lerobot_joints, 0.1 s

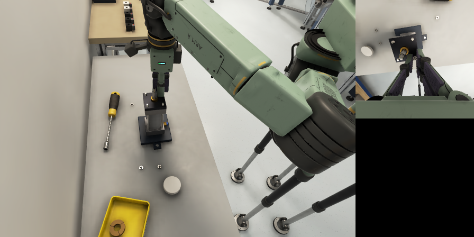R joints -71 108 72 112 66 99 -55, 637 79 166, 0 0 -100, 17 -99 0, 7. Torso joints 601. Base. Camera 575 513 584, 1 -63 -78, -99 -11 8
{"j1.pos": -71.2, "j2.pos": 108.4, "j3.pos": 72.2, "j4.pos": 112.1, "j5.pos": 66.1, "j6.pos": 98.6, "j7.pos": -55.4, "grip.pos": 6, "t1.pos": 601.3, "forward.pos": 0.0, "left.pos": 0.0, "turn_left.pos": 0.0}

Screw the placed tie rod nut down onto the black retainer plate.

{"j1.pos": -70.1, "j2.pos": 105.2, "j3.pos": 70.5, "j4.pos": 111.9, "j5.pos": 68.1, "j6.pos": 101.4, "j7.pos": -27.0, "grip.pos": 4, "t1.pos": 601.8, "forward.pos": -0.1, "left.pos": 0.1, "turn_left.pos": 0.0}
